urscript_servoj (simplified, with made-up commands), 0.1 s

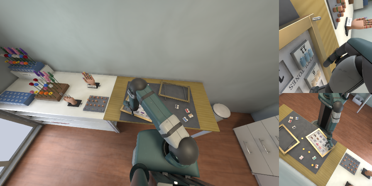R joints -41 72 103 -44 -48, 486 352 46, 54 -12 -83, 22 98 0, 31, tips 15 15 124, 15 79 125, 6 43 71. Torso joints 807. Base. Camera 11 181 967, 56 6 -83, 11 -99 0
servoj([-0.7174, 1.2597, 1.8005, -0.7627, -0.8303])
rq_move(172)
set_thumb([0.015, 0.015, 0.124])
set_index([0.015, 0.079, 0.125])
set_middle([0.006, 0.043, 0.071])
set_torso([0.807])
set_base([0.000, 0.000, 0.0000])

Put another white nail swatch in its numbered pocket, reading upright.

servoj([-0.7153, 1.2567, 1.8039, -0.7622, -0.8316])
rq_move(173)
set_index([0.015, 0.078, 0.125])
set_middle([0.006, 0.043, 0.074])
set_base([0.000, 0.000, -0.0002])
